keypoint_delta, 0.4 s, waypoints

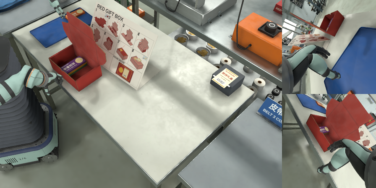R -406 938 790, 0 100 0, 46 0 89, 63, tips 12 1 105, 18 76 106, 4 77 105. L -491 949 1370, 17 98 12, -60 1 80, 63, tips 12 -1 105, 18 -77 105, 3 -77 106. Base. Camera 1870, -1 78 62, 100 1 0

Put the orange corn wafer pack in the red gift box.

R500500500502500505498500497t500500500i500500500m500499500 L544531646493500501501501508t500501500i500500500m500499500 B500500500
